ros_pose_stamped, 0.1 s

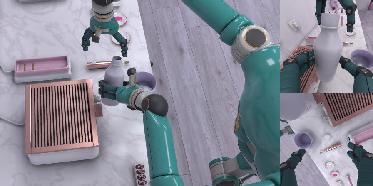R 538 -338 191, -1 1 -100, 92 -39 -1, 110, tips 0 -64 145, 12 63 147, -12 63 146. L 528 -200 176, 40 -76 -51, -91 -28 -29, 51, tips 0 36 145, 12 -32 146, -12 -32 146. Camera 609 623 1278, -12 -58 -81, -99 15 4
right_pose: {position: {x: 0.5381, y: -0.3379, z: 0.1906}, orientation: {x: -0.835, y: -0.551, z: 0.000, w: 0.006}}
right_gripper: {position: 0.1103}
right_thumb: {thumb_x: 0.0000, thumb_y: -0.0644, thumb_z: 0.1455}
right_index: {index_x: 0.0115, index_y: 0.0630, index_z: 0.1470}
right_middle: {middle_x: -0.0115, middle_y: 0.0631, middle_z: 0.1463}
left_pose: {position: {x: 0.5283, y: -0.2004, z: 0.1759}, orientation: {x: 0.654, y: -0.574, z: 0.460, w: 0.178}}
left_gripper: {position: 0.0514}
left_thumb: {thumb_x: 0.0000, thumb_y: 0.0364, thumb_z: 0.1450}
left_index: {index_x: 0.0115, index_y: -0.0319, index_z: 0.1464}
left_middle: {middle_x: -0.0115, middle_y: -0.0322, middle_z: 0.1463}

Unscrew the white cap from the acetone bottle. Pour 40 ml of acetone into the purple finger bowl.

right_pose: {position: {x: 0.5382, y: -0.3379, z: 0.1905}, orientation: {x: -0.835, y: -0.551, z: 0.000, w: 0.006}}
right_gripper: {position: 0.1099}
right_thumb: {thumb_x: 0.0000, thumb_y: -0.0636, thumb_z: 0.1452}
right_index: {index_x: 0.0115, index_y: 0.0633, index_z: 0.1470}
right_middle: {middle_x: -0.0115, middle_y: 0.0639, middle_z: 0.1470}
left_pose: {position: {x: 0.5744, y: -0.1849, z: 0.1807}, orientation: {x: 0.673, y: -0.516, z: 0.479, w: 0.226}}
left_gripper: {position: 0.0368}
left_thumb: {thumb_x: 0.0000, thumb_y: 0.0079, thumb_z: 0.1364}
left_index: {index_x: 0.0115, index_y: -0.0084, index_z: 0.1403}
left_middle: {middle_x: -0.0115, middle_y: -0.0091, middle_z: 0.1403}
